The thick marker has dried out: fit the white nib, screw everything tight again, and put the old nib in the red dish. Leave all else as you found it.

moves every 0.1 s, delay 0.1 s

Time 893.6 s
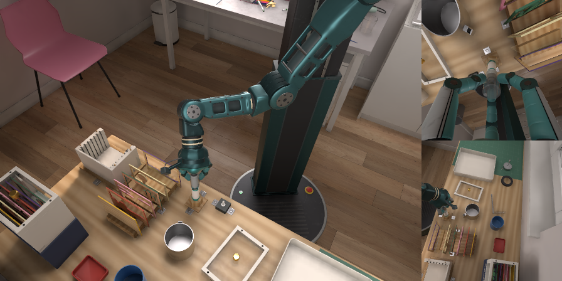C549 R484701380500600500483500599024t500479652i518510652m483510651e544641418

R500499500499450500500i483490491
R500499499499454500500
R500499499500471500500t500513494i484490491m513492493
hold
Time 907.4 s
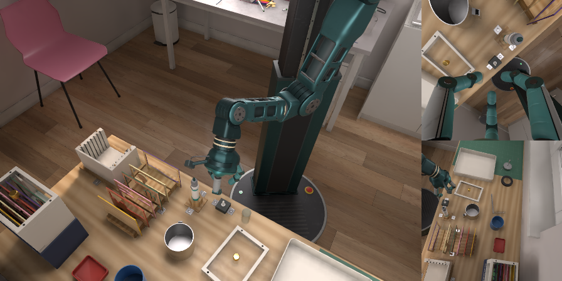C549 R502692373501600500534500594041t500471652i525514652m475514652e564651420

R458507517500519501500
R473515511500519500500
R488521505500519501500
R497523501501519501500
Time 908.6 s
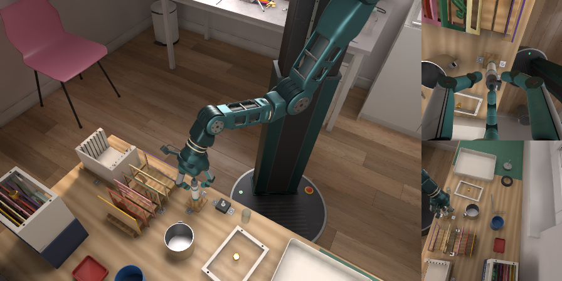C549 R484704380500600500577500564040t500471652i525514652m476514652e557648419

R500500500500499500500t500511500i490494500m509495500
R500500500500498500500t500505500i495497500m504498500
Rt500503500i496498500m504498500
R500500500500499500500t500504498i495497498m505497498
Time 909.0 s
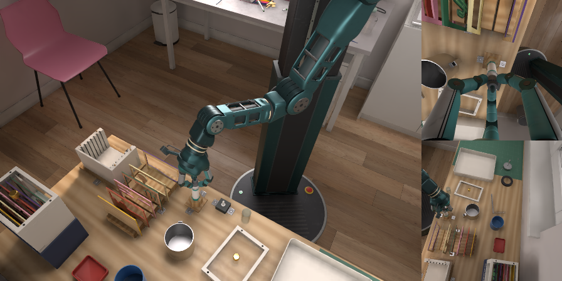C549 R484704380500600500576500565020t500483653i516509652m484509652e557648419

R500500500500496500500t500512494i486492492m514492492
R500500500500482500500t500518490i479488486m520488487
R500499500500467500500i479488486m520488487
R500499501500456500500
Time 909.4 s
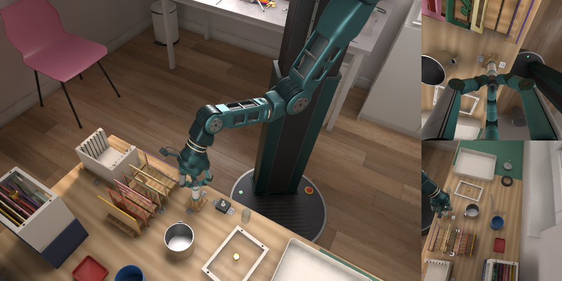C549 R484704380500600500567500574016t500485652i515509652m486508651e556648419

R500499501500450500500t500520488i475486483m523486484
R500499500500447500500t500523487i473484480m526485481
R500499500500446500500t500525485i470482477m529483478
R500499500500446500500i469482476m530483477
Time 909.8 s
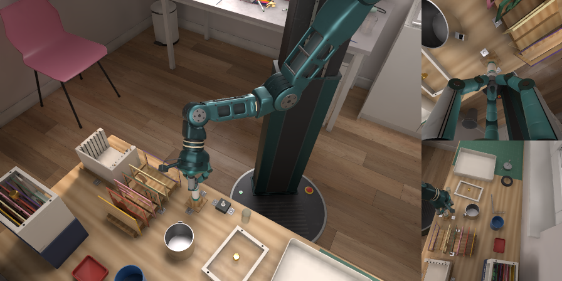C549 R484704380499600501503499600015t500485651i515508651m486508651e547643419

R499499500500447499500
R499499500500447499500
R500499500500450499500
R501499500500469500500
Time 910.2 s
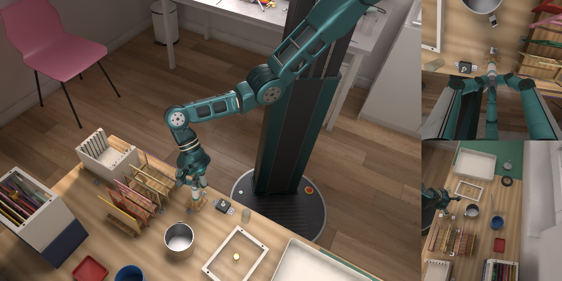C549 R484704380499600500430499571014t500485651i514508651m487508651e533633414

R501499499500489500500i470482477m529483478
Rt500522487i473484480m526485481
R500499500t500517491i479487486m520488487
Ri479487486
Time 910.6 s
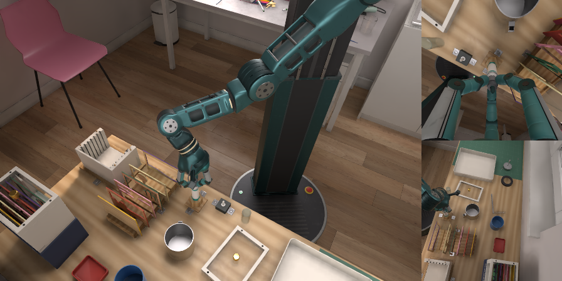C549 R484703380499600500413500549015t500485651i514508651m487508651e528627411

Ri478487486
Rt500509496i488493494m511494494
R500500500500501500500t500501500i499500500m501500500
Rt500499500i501500500m499500500
R500500500500501500500t500499500i501501500m499501500
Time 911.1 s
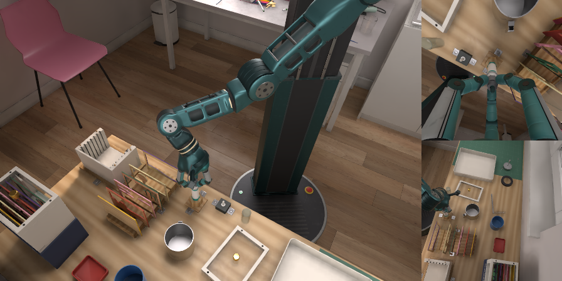C549 R484703380500600500413500550016t500484652i515509652m486508651e528627411

R500500500500502500500t500498499i501501499m499501499
Rt500498499i502501499m498501499
R500500500500510500500t500497499i502501499m498501499
R500500500500525500500t500498500m498501500
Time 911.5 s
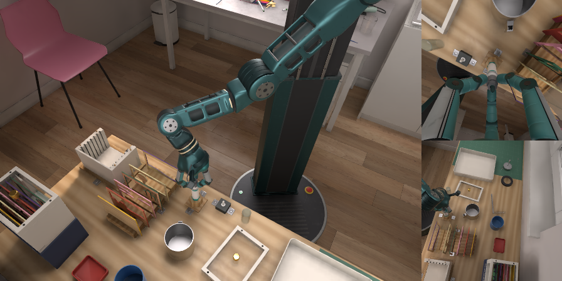C549 R484703380500600500414500551021t500482652i517510651m484509651e528627411

R501500500500539500500t500497501i501501501m498501501
R501500501500548500500i501501501m498501501
R501500501500552501500t500498501m498501501
R501500500500554501500t500498500
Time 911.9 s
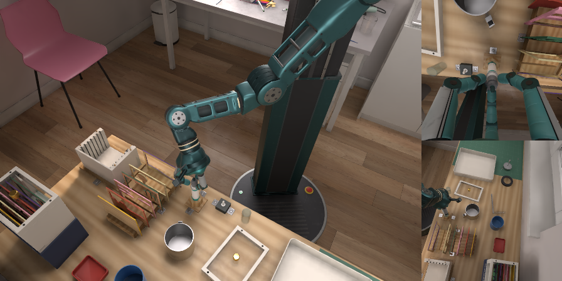C549 R483703380500600501452499588026t500479652i519511652m482511651e537637416

R501500499500554500500i501501500m499501501
R501500500500553500500t500499500
R500500500500553501500
R501501500500553501500
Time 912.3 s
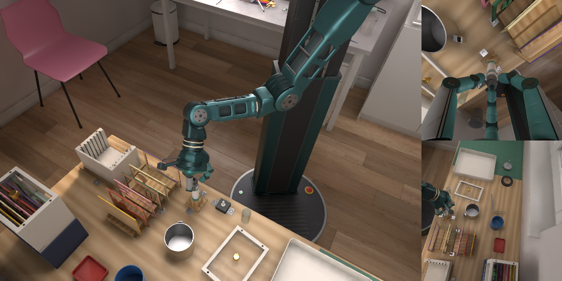C549 R484703380501600501530499595029t500477652i520511652m480511652e550645419

R500500499499542501500
R500500499500521501500
hold
R500500500500500500500
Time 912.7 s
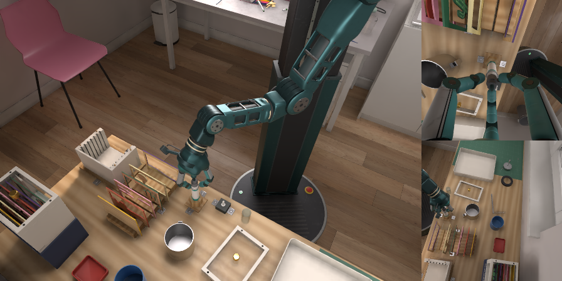C549 R484703380500600500577500564030t500477652i520512652m480512653e557648419

hold
hold
R501500500500499500500t500505500i497498500m504497500
hold
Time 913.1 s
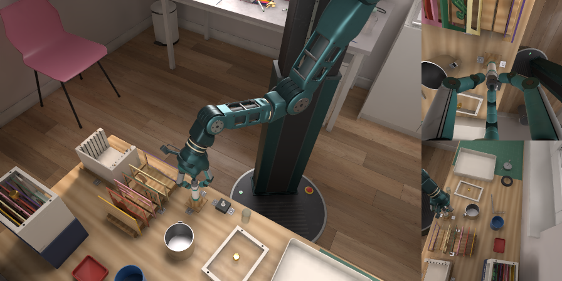C549 R483703380500600500577500563030t500477652i520512652m480512653e557648419

R500500500500499500500m505497500
R500500500500498500500t500504500i496498500
hold
R500500500500496500500t500505498i494497498m507496497
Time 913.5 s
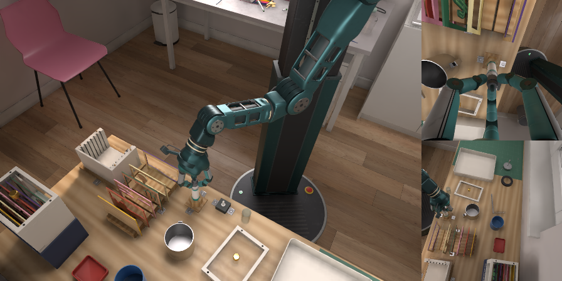C549 R484703380500600500576500565021t500482652i517510652m485509653e557648419

R500500500501482500500t500513493i483490490m518489489
R500500500501467500500t500519489i477486484m525486483
R500500501500456499500t500514492i482489488m518490488
R500500501500449499500t500513493i482490489m516491490
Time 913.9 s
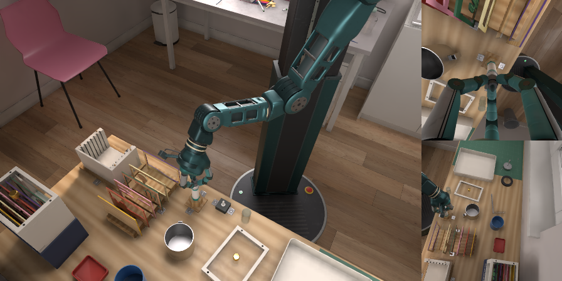C549 R484703380500600501557499582016t500484652i516509652m487507651e555647419

R499499500499447500500t500514493i481489488m517490489
R499499500499446500500t500516492i479488487m519489488
R500499500500446499500t500517491i478487486m520489487
R500499500500446499500
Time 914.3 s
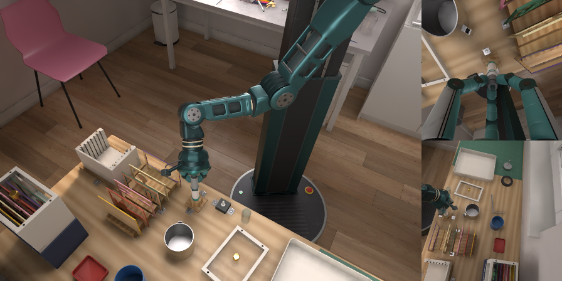C549 R484703380499600501483499598015t500484651i516509651m488507651e544641418

R499499500500447500500t500516491
R500499500500450500500
R501499499500469499500
R501499499500489499500
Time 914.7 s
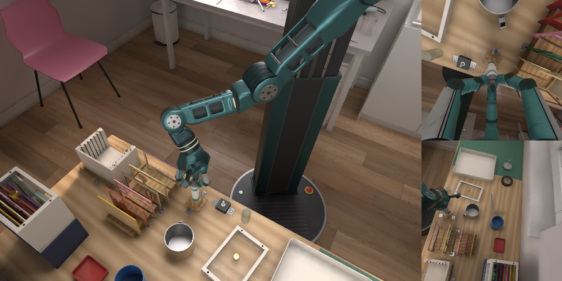C549 R484703380499600500418499558015t500484651i516509651m488507651e530630412

R500499500501498500500t500514493i480488488m517491490
Rt500511495i484490491m513493493
Rm514493492
Rt500509496i488492493m510494494
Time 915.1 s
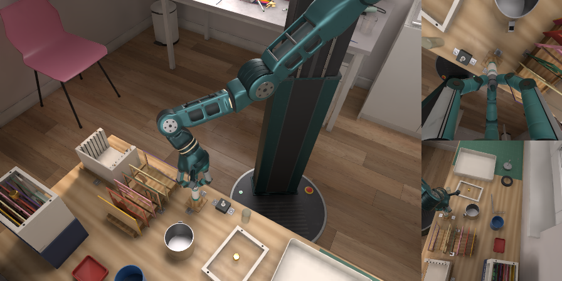C549 R484703380500600500413500549016t500484651i516509651m488507651e528627410

R500500500500501500500t500503498i496497498m504498498
Rt500500499i501500500m500500499
R500500500500501500500t500499500m499500500
R500500500500504500500t500499500i501501500m499501500
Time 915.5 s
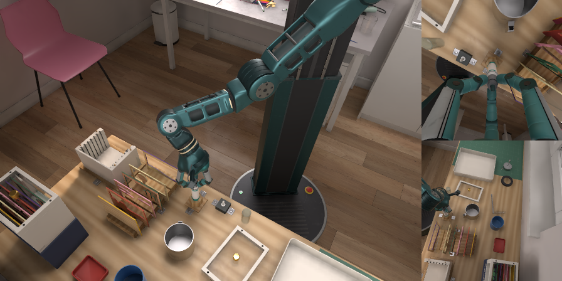C549 R484703380500600500413499550018t500483652i517510652m487508652e528627410

R500500500500518500500t500498500i502501500m498501500
R500500501500534500500t500497500
R501500501500545500500
R501500500500550500500m497502500
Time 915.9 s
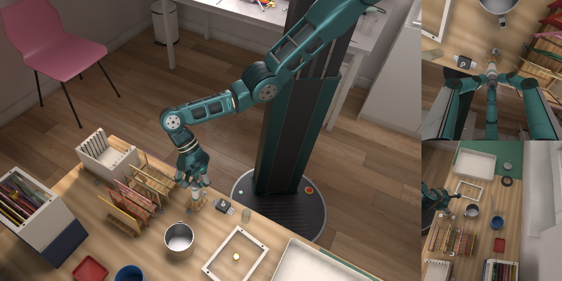C549 R483703380500600501429499571022t500481652i519511652m485509652e532632413

R501500500500553501500t500499500
R501500500500554501500t500498500m497502500
R501500500499554500500t500498501m497501501
R501500500499554500500
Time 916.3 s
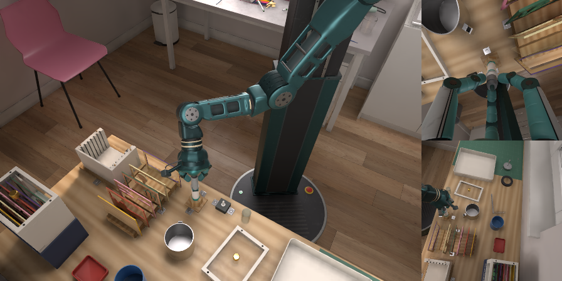C549 R484703380500600501499499600026t500478652i519511652m482510651e546643418

R501501500500554501500i501500501
R500501499501550501500
R500500499500531501500
R500500499
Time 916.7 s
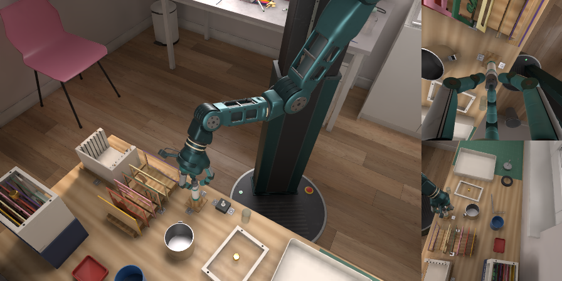C549 R484703380501600500571499571029t500477653i520512653m480511652e556648419

hold
hold
Rt500503500i497498500m502499500
Rt500506500i495497500m504498500
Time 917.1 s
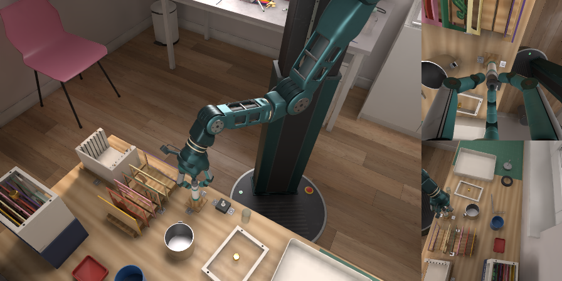C549 R483703380500600500577500564029t500477653i520512653m480511652e557648419

R501500500500499500500i495497500
R501500500500498500500t500504500i496498499m504498500
Rt500507497i491495495m508495496
R500500500500496500500t500512494i484491491m514492492
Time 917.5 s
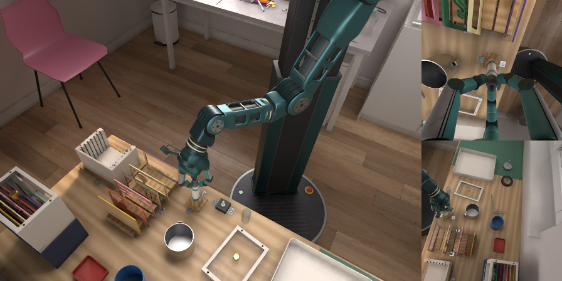C549 R484703380500600500576500565020t500482653i516509653m484509652e557648419

R500500500500482500500t500509495i488493493m510494494
R500499500501467500500t500509496i488493494m510494495
R500499501501456500500t500509495i487493493m511494494
R499500501500449499500t500512494i484491491m514492492
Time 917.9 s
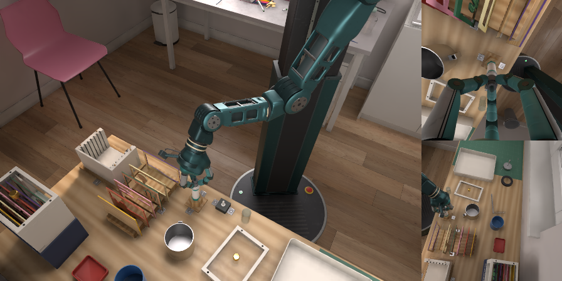C549 R484703380500600501557499582016t500484652i515508652m486508651e555647419

R499500500499447499500t500514493i482490490m516491491
R499499500499446500500t500515492i480488488m518490489
R500499500500446500500
R500499500500447500500i481489489
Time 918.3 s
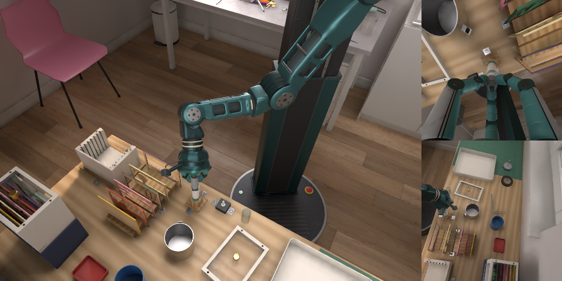C549 R484703380499600500483499598016t500484652i514508652m486508651e544641418

R500499499500446499500i481489488
R500499500500450499500
R500499500500469499500
R501499499500489500500
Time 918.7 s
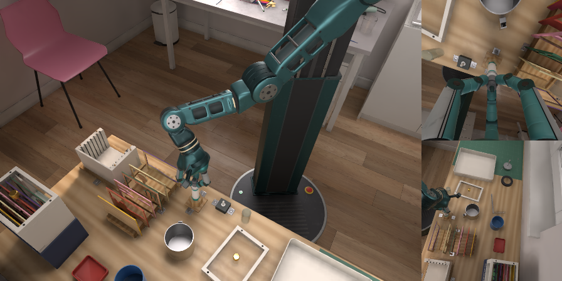C549 R484703380499600500418500557015t500484651i514508652m486508651e530629412

Rt500513494i483490491m515491492
Rt500510495i486492492m512493493
R500499500
hold
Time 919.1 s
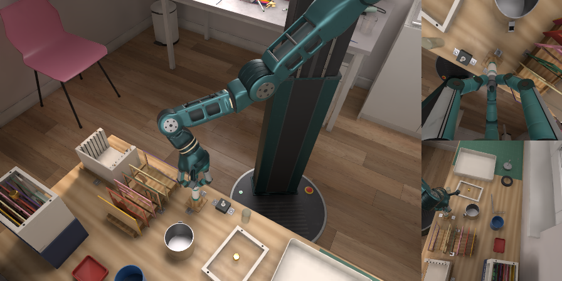C549 R484703380499600500413500549016t500484652i514508652m486508651e529628411

Rt500508497i490494495m509495496
Rt500503499i496498499m503498499
R500500500500501500500t500499500i501500500m499500500
Ri501501500m499501500
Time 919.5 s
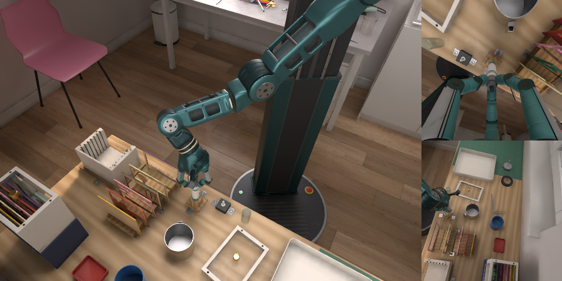C549 R484703380499600500413500549017t500483652i515508652m486508651e528628411

R500500501500504500500t500498499i501501499m499501499
R500500501500518500500t500498499i502501499m498501499
R500500500500534500500t500497500i503501500m497502500
R501500500500545500500i502501500m498501500
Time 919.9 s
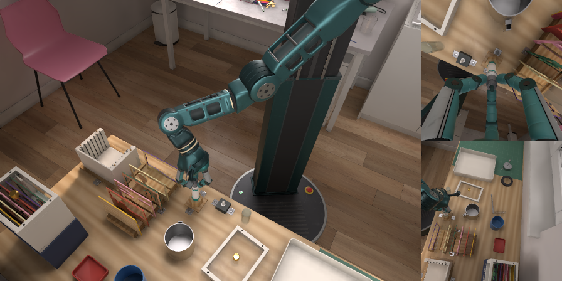C549 R483703380499600500420499560021t500481652i516509652m484509651e530630412

R501500500500551500500i502501500
R501500500500553500500t500498500i502501500m499501501
R501500500500553500500m498501501
R501500500500553501500t500498500
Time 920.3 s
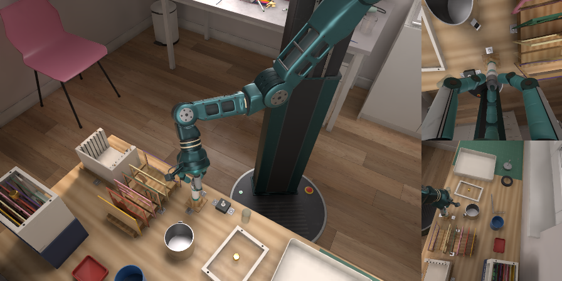C549 R484703380500600501480499598026t500479652i519511652m482510651e542641417

R501500500500554501500t500499501
R501500500500554501500
R500500500500550501500
R500500499499531501500
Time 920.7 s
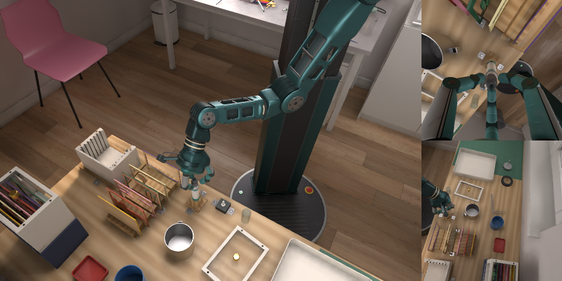C549 R484703380501600501557499582029t500477653i520511652m481511652e554647419

R500501499500511500500
R500500500500502500500
R500500500
hold
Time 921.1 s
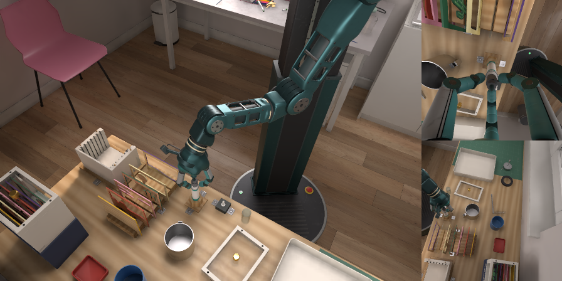C549 R484703380500600500577500563029t500477653i520511652m480511652e557648419

hold
hold
R500500500501499500500t500506500i497498501m503498501
hold
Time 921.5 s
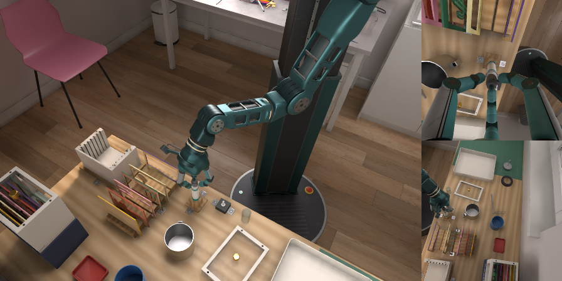C549 R484703380500600500577500563029t500477653i520511652m480511652e557648419

R500500500500499500500i496498500m504498500
Rt500502499i498499499m502499499
R501500500500498500500t500507497i491495496m509495496
R500500500500495500500t500512494i485491492m515492492
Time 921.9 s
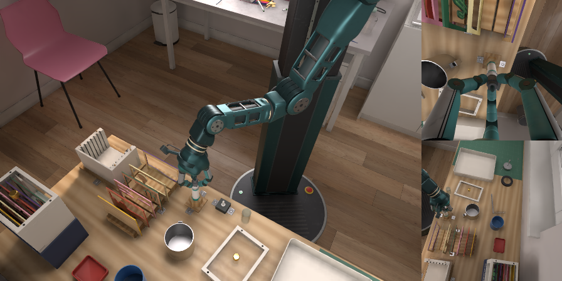C549 R484703380500600500576500565021t500482653i517510653m484509653e557648419

R500500500500482500500t500512495i484491492m515491492
R500499500500468500500t500512495
R500499500500456500500t500511495
R500500501500449499500t500512494i485491491m515491491
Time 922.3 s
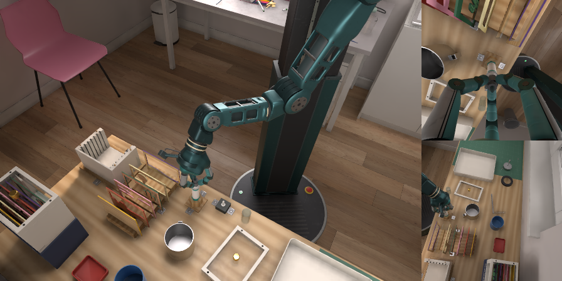C549 R484703380500600501557500582016t500484652i515509652m486508652e555647419

R499500500500447499500i484491491
R499499500500446500500m516491491
R500499500500446500500i485491492m515491492
R500499500500447500500
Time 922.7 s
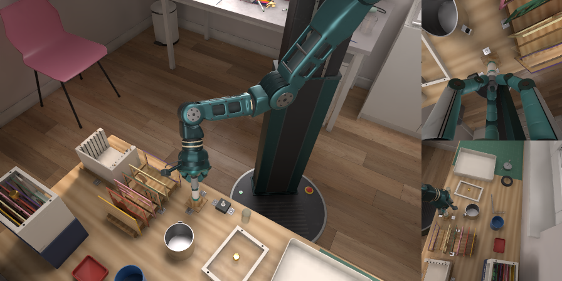C549 R484703380499600501483499598016t500485652i515509652m486508652e543641418

R500499500500447499500
R500499500500450499500
R500499499500469499500t500511495i486492492m514492492
R500499499500488500500t500510495
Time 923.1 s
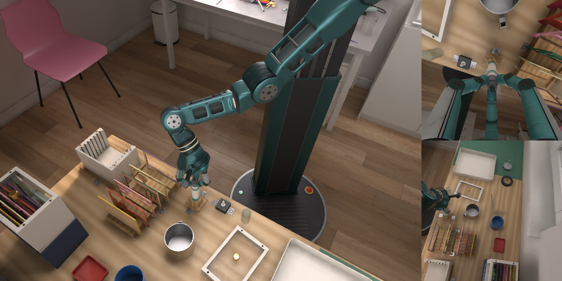C549 R484703380499600500418499558016t500485652i515509652m486508652e530630412

R501499500500498500500m513492493
Ri487492493
hold
hold
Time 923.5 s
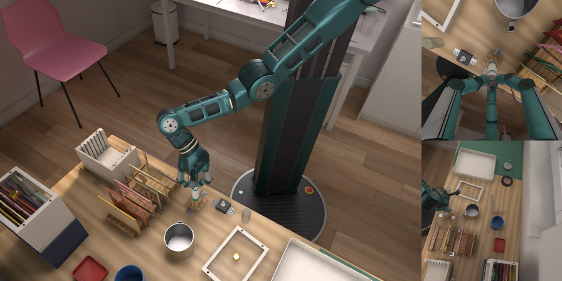C549 R484703380500600500413500549016t500485652i515509652m486508652e528627411

R499500500t500508497i490494495m510494495
R499500500500501500500t500503499i497498499m503498499
R500500500500502500500t500499500i501500500m499500500
R501500500500504500500t500499500i501501500m499501500
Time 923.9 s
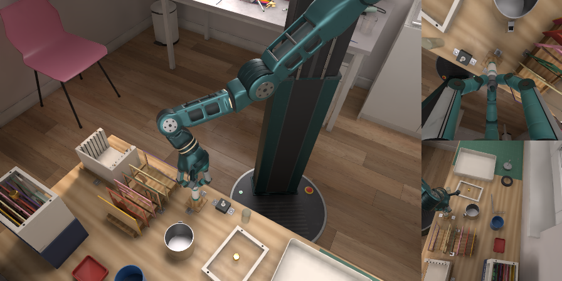C549 R484703380500600500413500550017t500484652i515509652m485508652e528627411

R501500501500518500500t500498499i501501499m499501499
R500500500500533500500t500498499i502501499m498501499
R500500500500544500500t500496500i503502500m497502500
R500500500500551501500
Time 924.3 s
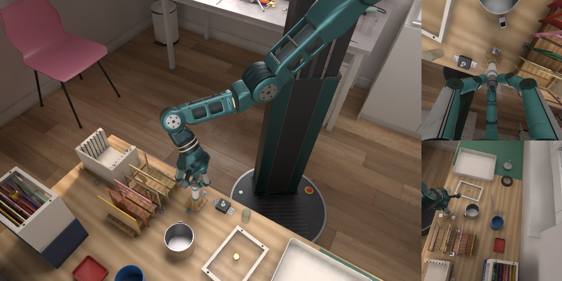C549 R484703380500600500429500571021t500482652i517510652m484509652e532632413

R501500501500554501500t500497500
R501500500500554500500t500498500
R501500500499554500500m499501500
R501500500500554501500
